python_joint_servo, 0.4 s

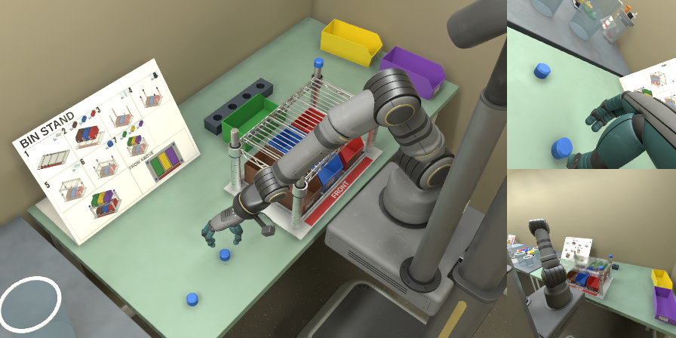R joints -67 24 -15 119 -16 1 26, 336 368 65, 0 0 -100, 71 71 0, 42, tips 12 12 105, 17 66 105, 4 66 106. Torso joints 580. Base. Camera -201 884 1146, 44 -51 -74, -75 -66 1
arm.servo_j([-1.174, 0.422, -0.264, 2.074, -0.278, 0.017, 0.461])
arm.gripper.move(0.042)
arm.move_thumb(0.012, 0.012, 0.105)
arm.move_index(0.017, 0.066, 0.105)
arm.move_middle(0.004, 0.066, 0.106)
torso.move(0.580)
base.move(0.000, 0.000, 0.000)

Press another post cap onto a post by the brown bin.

arm.servo_j([-1.170, 0.536, -0.263, 2.058, -0.259, -0.074, 0.470])
arm.move_thumb(0.012, 0.011, 0.105)
arm.move_index(0.017, 0.066, 0.106)
arm.move_middle(0.004, 0.067, 0.106)
